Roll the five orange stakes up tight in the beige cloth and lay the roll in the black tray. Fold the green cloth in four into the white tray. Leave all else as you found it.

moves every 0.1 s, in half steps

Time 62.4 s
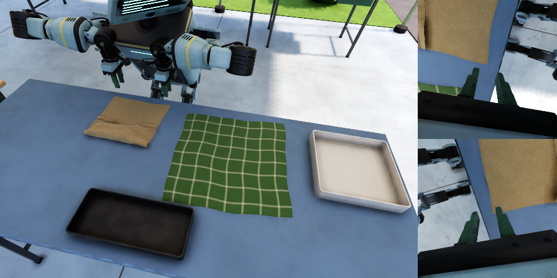C550 R399671476500600500477500403032e322609485 L455671462500600500523500597032e528613437

L496502496
hold
hold
hold
hold
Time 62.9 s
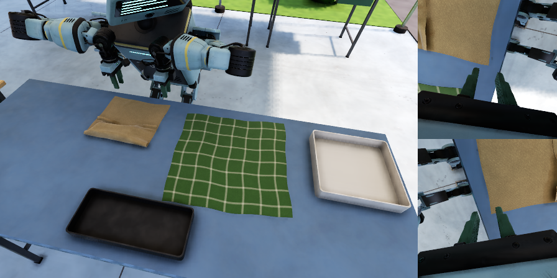C550 R398671476500600500477500403032e322609484 L455672462500600500523500597032e528613437

R489524489 L492526493
R479548481 L485550487
R474564474 L479564481
R474566474 L481566481500498500500
R483554483 L489554489
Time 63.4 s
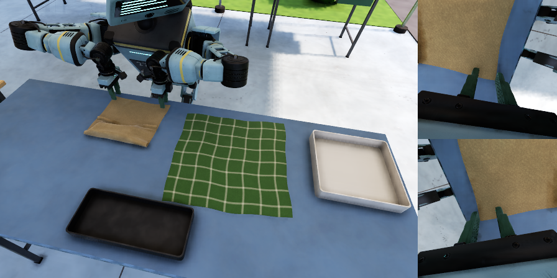C550 R393684471500600501477501403032e318619484 L451684459500600500523500597032e523620432

R492538493e496518498 L496538496e490516493
R498520498 L498520498
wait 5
R500504500
R500506500
hold
hold
hold
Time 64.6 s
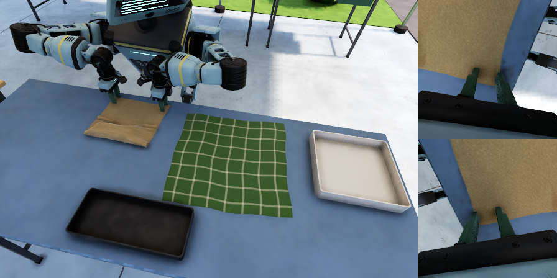C550 R392689470500600500477500403032e317621484 L450689458500600500523500597033e522622432

R500506496500500500493 L500504496500500500493
R499506492 L499504492
R497506490500500500493 L499504490500500500493
R497506490500500500493 L499504490
R497506490500500500493 L499504490500500500493
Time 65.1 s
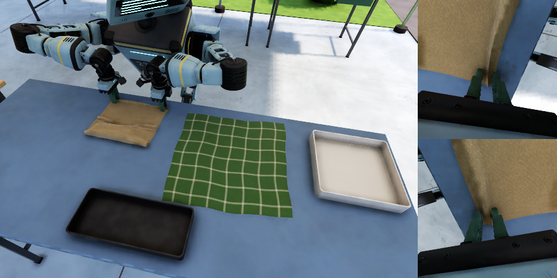C550 R392689468500600500477500403015e317621484 L450689456500600500523500597013e523622432

R497506490500500500493 L499504490
R499506492500500500494 L499504492500500500495
R498506494500500500496
R498506496500500500497 L500504498500500500497
L500504498
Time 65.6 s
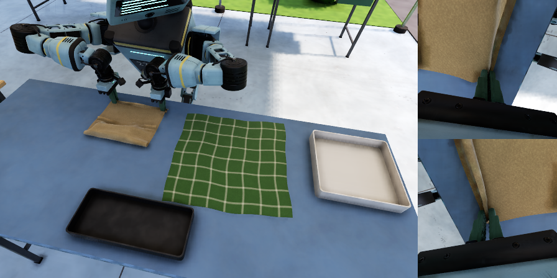C550 R392689467500600501477501403007e317622484 L450689455500600500523500597002e523623432

hold
R500506498498500500497
L500504498500500500497
R500506498500500500500
hold
hold
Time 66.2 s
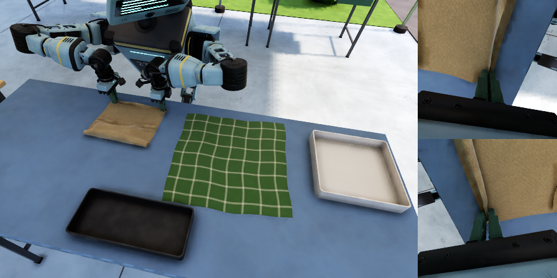C550 R392689467500600500477500403006e317622484 L450689455500600500523500597002e523623432

R497480492 L499480490
R495454480 L495452480
R492428467 L492424467
R491416459e505460512 L491412457e507460515
R487416447 L490414445e501460514
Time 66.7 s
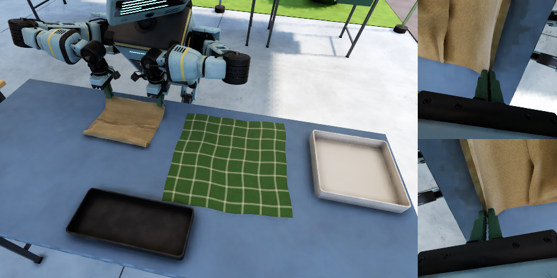C550 R390675460500600500477500403006e317616486 L448675448500600500523500597002e524617434

R486428441 L488426439
R487446447 L487444447
R491466461 L491464459
R495482480 L495482478
R498494494 L498494494500500500500
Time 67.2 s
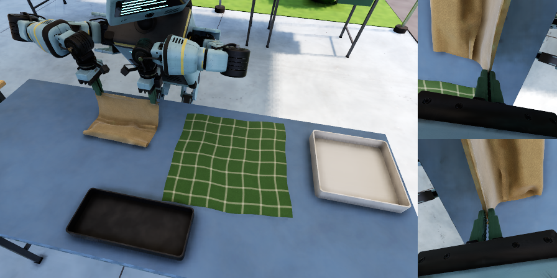C550 R388662449500600500477500403006e320612486 L445661436500600500523500597002e523612435

hold
hold
hold
hold
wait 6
R495474482498500502500 L495472482496500500500
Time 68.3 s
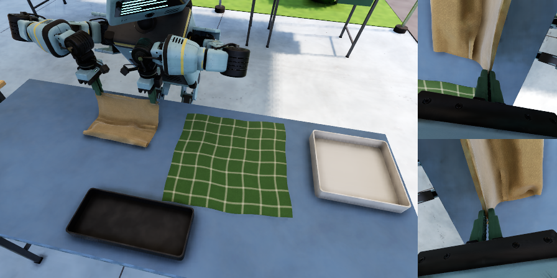C550 R388662449500600500477500403006e320612486 L445661436500600500523500597002e523612435

R491448457494500502500 L491444457492500501500
R483446425490500501500e521478491 L483444423490500503500e484478505
R475464398486500503500e525486484 L475464392488500503500e470488496
R472488382484500505500e528502474 L470488374484500503500e463502489
R472514378484500505500e528516468 L470514372484500503500e461514485
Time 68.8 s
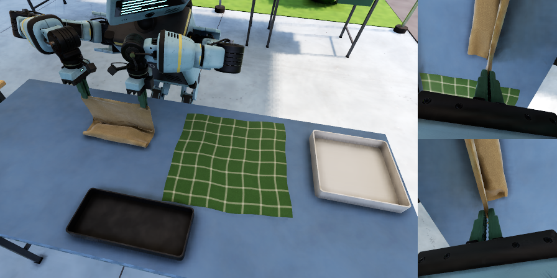C550 R382652427498599490477490403006e325608482 L440651414498600491523510597002e516609434

R474542386484500503500e524528466 L474542380484500503500
R475564398486500503500e518536469 L477566390484500503500
R480586416490500503500e514546471 L480588410488500503500
R484598437494500502500e510550475 L485602431
R492594463 L493600459496500500500
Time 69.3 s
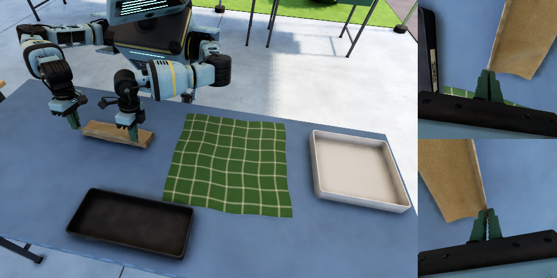C550 R377667404495598481478481404006e331619473 L434666389495598481523519595002e508619429

R497582486 L497588484
R501566508 L502572506
R503552518 L505556518
R501530514 L503532514
R502512506 L502512504
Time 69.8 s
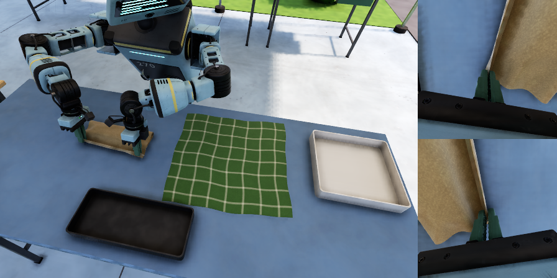C550 R377685403496598480478480405006e329627472 L434686388495598480523521595002e509627427

hold
hold
hold
R500500500500500500538 L500500502500498500540
L500500500500498500540
L500500500500500500536
